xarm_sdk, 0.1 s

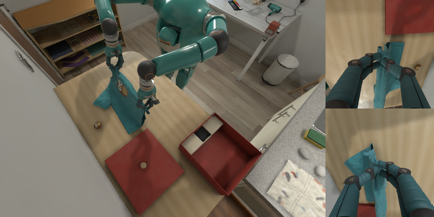R 527 -54 153, 12 -5 -99, -97 21 -13, 0, tips 0 -9 146, 12 4 147, -12 5 147. L 592 263 152, 11 -2 -99, 97 -21 11, 0, tips 0 10 146, 12 -4 146, -12 -5 146. Base. Camera 821 573 799, -37 -32 -87, -68 74 1
right.set_servo_cartesian([526.9, -53.7, 152.9, -172.6, -1.2, -102.2])
right.set_gripper_position(0)
right.move_thumb(0.0, -9.3, 145.6)
right.move_index(11.5, 3.9, 146.9)
right.move_middle(-11.5, 4.9, 146.8)
left.set_servo_cartesian([591.7, 262.6, 151.6, 173.6, -0.3, 77.7])
left.set_gripper_position(0)
left.move_thumb(0.0, 10.1, 145.5)
left.move_index(11.5, -4.2, 146.4)
left.move_middle(-11.5, -4.8, 146.1)
base.move(0.0, 0.0, 0.0)

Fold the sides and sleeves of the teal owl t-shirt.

right.set_servo_cartesian([538.9, -56.5, 166.9, -171.0, -1.0, -102.3])
right.move_thumb(0.0, 17.5, 129.5)
right.move_index(11.5, -17.5, 134.8)
right.move_middle(-11.5, -15.8, 135.1)
left.set_servo_cartesian([604.5, 261.0, 164.7, 172.5, -0.2, 77.7])
left.move_thumb(0.0, -15.8, 130.3)
left.move_index(11.5, 15.7, 135.8)
left.move_middle(-11.5, 14.3, 135.8)
